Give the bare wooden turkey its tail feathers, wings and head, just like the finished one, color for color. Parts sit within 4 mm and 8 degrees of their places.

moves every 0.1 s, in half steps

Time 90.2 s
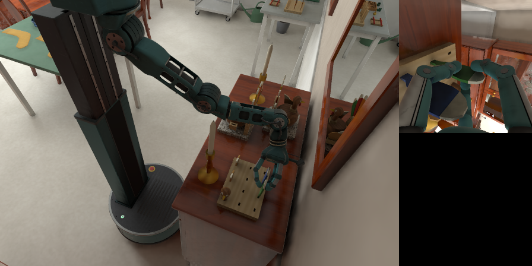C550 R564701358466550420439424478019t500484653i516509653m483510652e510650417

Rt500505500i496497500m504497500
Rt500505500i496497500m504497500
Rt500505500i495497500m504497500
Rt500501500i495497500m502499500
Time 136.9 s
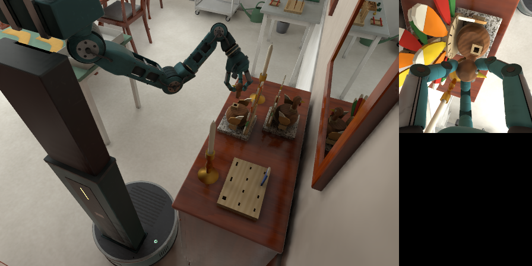C550 R547670460523597496428520567030t500478651i523513651m481511652e473657451

R495542506484490501500m526487484
R497536501m526487484
R498524499m526487485
Rm526487485
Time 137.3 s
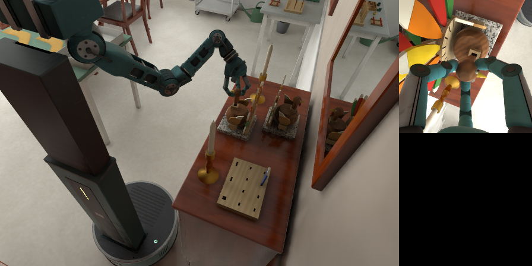C550 R546678461523597490425524562030t500478651i523513651m481511652e470660452

Rm526487485
R500498500499500502500m526487484
Rm526487484
Rm526487485
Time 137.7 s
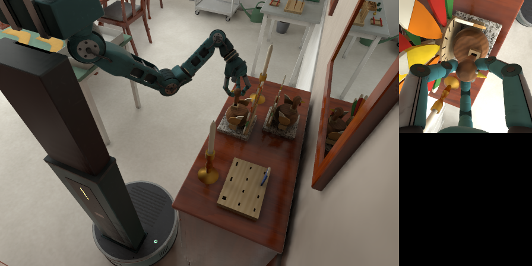C550 R546678461522597490425524562030t500478651i523513651m481511652e470660452

R500500500m526487485
R499504502m526487485
R497508501m526487485
R497510501m526487484
R498510499m526487484
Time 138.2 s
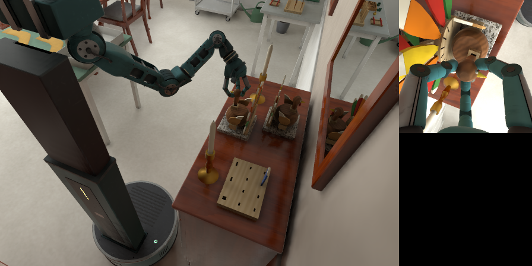C550 R546679461522597490425524562030t500478651i523513651m481511652e470661452

R498510499m526487484
R500512500m526487484
Rm526487484
Rm526487484
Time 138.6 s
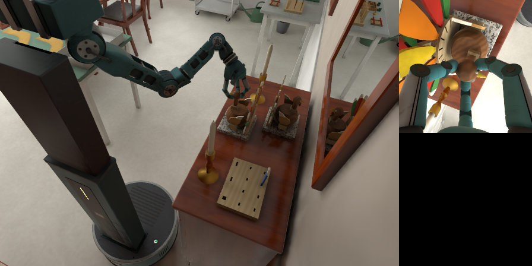C550 R546681461522597490425524562030t500478651i523513651m481511652e469662451

Rm526487484
Rm526487484
R500502500m526487484
R500510500m526487484
R500518500m526488484
R500518500m526488484
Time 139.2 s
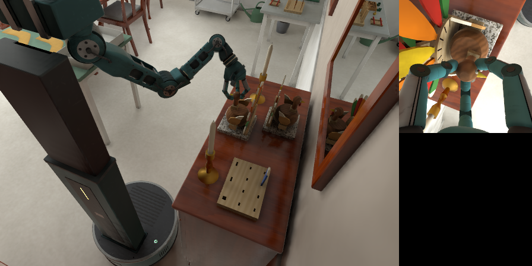C550 R546683461522597490425524562030t500478651i523513651m481511652e468662451

R500514500m526488484
Rm526488484
Rm526488484
Rm526488484
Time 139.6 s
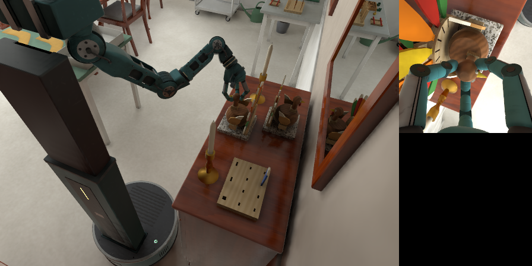C550 R546685461522597490425524562030t500478651i523513651m481511652e468663451

Rm526488484
Rt500515493i479488489m521490489
R500502500t500505498i493496497m507497497
Rt500499500i501500500m499500500
R500504500t500499500
Rt500498500i501501500m499501500
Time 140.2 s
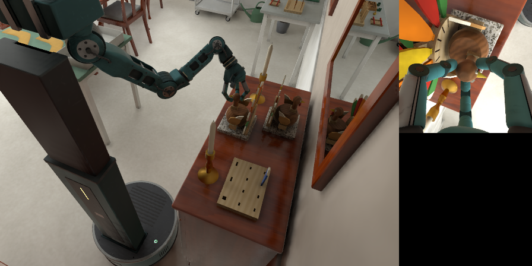C550 R546685461522597490425524562035t500475652i524514652m479512652e468663451

Rt500498500i502501500m499501500
Rt500494500i505503500m494503500
Rt500492500i507504500m491505500
Ri504503500
